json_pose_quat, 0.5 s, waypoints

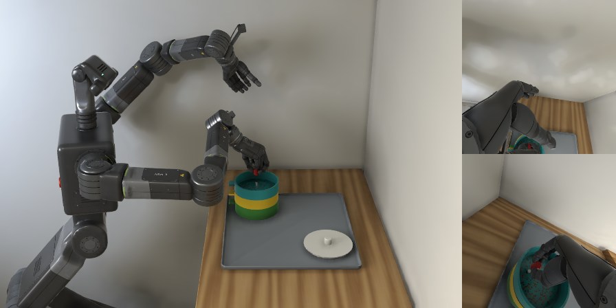R 561 -47 145, 11 10 -99, 91 -41 6, 10, tips 15 32 124, 24 56 125, 6 59 125, -10 42 59, -22 41 54. L 580 67 414, 66 -20 -73, 10 -93 34, 96, tips 15 12 123, 21 -106 124, 4 -106 125, -13 -107 122, -28 -104 102. Base. Camera 112 -1762 1055, 19 88 -43, 98 -22 -3
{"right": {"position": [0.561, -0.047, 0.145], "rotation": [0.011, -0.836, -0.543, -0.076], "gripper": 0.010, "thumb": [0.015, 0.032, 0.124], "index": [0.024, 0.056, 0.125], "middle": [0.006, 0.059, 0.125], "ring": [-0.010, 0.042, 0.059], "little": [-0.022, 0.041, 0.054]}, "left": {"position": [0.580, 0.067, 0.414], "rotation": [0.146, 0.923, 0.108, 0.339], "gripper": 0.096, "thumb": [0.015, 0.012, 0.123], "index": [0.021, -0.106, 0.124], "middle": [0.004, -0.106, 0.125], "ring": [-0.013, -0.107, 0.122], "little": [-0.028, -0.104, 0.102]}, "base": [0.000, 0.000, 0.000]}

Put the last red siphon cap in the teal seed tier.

{"right": {"position": [0.559, -0.047, 0.125], "rotation": [0.011, -0.839, -0.539, -0.075], "gripper": 0.000, "thumb": [0.016, 0.037, 0.123], "index": [0.023, 0.052, 0.124], "middle": [0.006, 0.056, 0.124], "ring": [-0.011, 0.042, 0.059], "little": [-0.021, 0.040, 0.054]}, "left": {"position": [0.580, 0.066, 0.414], "rotation": [0.146, 0.923, 0.108, 0.340]}}
